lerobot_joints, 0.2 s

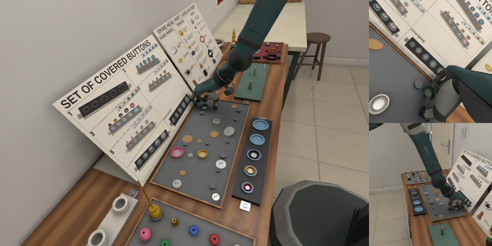R joints -18 60 99 -16 0, 622 198 7, 2 1 -100, 95 31 2, 17, tips 17 24 107, 18 68 108, 7 44 67. Torso joints 725. Camera 253 643 474, 55 -49 -68, -74 -67 -12
{"j1.pos": -18.0, "j2.pos": 59.7, "j3.pos": 98.5, "j4.pos": -16.3, "j5.pos": -0.1, "grip.pos": 18, "thumb_x.pos": 16.8, "thumb_y.pos": 23.9, "thumb_z.pos": 106.7, "index_x.pos": 17.5, "index_y.pos": 67.9, "index_z.pos": 107.6, "middle_x.pos": 6.6, "middle_y.pos": 43.6, "middle_z.pos": 67.2, "t1.pos": 725.4}

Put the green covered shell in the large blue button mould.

{"j1.pos": -18.0, "j2.pos": 58.1, "j3.pos": 99.5, "j4.pos": -15.9, "j5.pos": -0.1, "grip.pos": 14, "thumb_x.pos": 16.8, "thumb_y.pos": 25.3, "thumb_z.pos": 106.0, "index_x.pos": 17.6, "index_y.pos": 65.0, "index_z.pos": 106.6, "middle_x.pos": 6.6, "middle_y.pos": 44.0, "middle_z.pos": 66.5, "t1.pos": 725.5}
